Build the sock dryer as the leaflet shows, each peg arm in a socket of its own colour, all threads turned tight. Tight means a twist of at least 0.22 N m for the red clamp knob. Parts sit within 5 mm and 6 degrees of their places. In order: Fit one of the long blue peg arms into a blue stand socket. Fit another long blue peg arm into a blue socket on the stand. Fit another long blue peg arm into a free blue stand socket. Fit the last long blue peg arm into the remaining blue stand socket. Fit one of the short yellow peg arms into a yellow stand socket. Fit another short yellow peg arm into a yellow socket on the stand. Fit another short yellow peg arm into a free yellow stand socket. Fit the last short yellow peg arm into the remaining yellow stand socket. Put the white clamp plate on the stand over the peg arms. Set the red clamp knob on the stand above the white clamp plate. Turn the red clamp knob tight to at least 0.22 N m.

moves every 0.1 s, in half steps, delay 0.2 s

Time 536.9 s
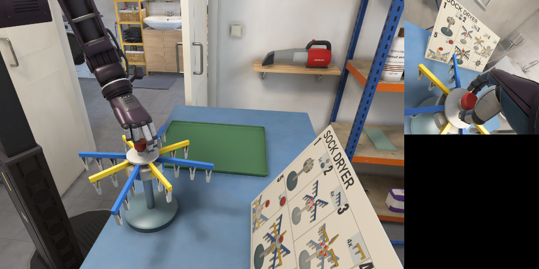C532 R466585377500600500574500433039t512514604i519565605m505565605r491534554l482533549e433477384

R496500501500450500500
Ri500495500m500495500
Rt500504500i500495500m500495500
R503498503500502500500t500504500i500495500m500499500
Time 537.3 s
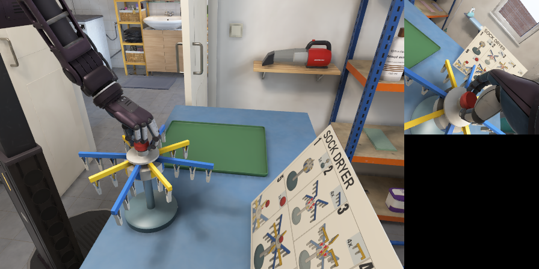C532 R465585377500600500597500475032t513517604i520561605m505561605r492534555l482533550e420479378

Rt500499500i500495500m500501500
Rt500504499i500499499m500498499
Rt501510498i499497499m500495499r500500498l500500499
Rt501511498m500494499l500500498
Rt501509498m500496499r500500497
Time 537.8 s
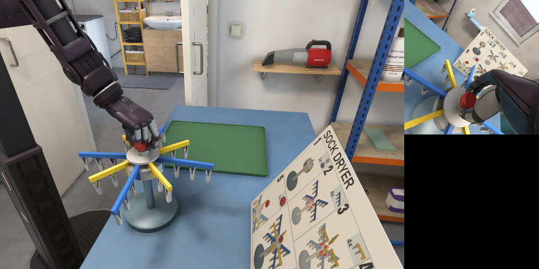C532 R466585377500600500597500475030t512517604i520558605m505560605r492534555l482533550e419479377

R501498503500516500500t501511498i499495499m500495499l501500498
R501498503500546500500t501512498m500495498r500500498l501500498
R503498503500576500500t501513498i499494499m500494498r500500498
R501500503498596499500t502515497i499494499r500500498l500500498
R499500504498608499500t503517496i499494499m499493498r500500498l500500498
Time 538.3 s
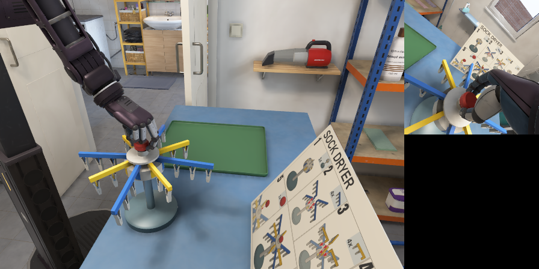C532 R466585377500600500593500462028t512518604i520558605m506559605r492534552l483533547e423478379

R499500504497612501500t504519495i499494498r500500498
R499500502499614502500i499493498r500500498l500501498
R499500502500614500500t503517496r500501498
R499498504500612500500m500492497
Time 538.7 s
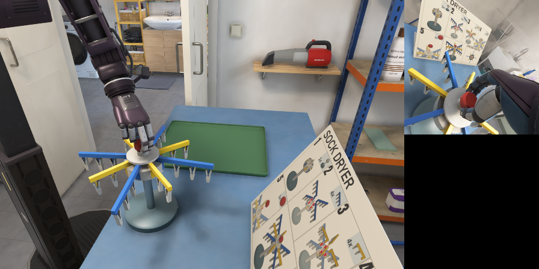C532 R466585377500600500546500411027t512518604i520557605m505559605r492534550l482533545e434479384

R501498504500612500500
R501500504500606500500e522532509
R500498506500594500500
R500498506500568500500t502508498i499496499m500496499
